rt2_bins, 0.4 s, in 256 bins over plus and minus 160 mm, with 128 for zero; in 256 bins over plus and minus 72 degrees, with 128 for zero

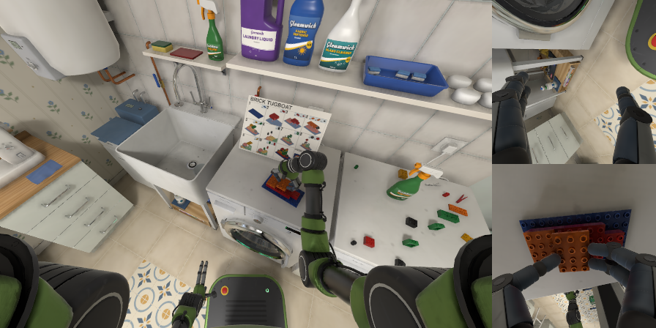R 535 -178 903, 1 0 -100, -59 -81 0, 36, tips 0 -26 129, 12 26 131, -12 26 130. L 202 220 512, 72 0 -69, -69 0 -72, 126, tips 0 75 145, 12 -74 147, -12 -74 147. Base. Head 0 52. Camera 107 0 1595, 62 0 -78, 0 -100 0

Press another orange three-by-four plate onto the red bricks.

0 129 127 127 128 128 128 213 128 128 128 128 128 128 128 128 128 128 128 128 128 128 128 0 128 128 128 128 128 128 128 128 128 128 128 128 128 128
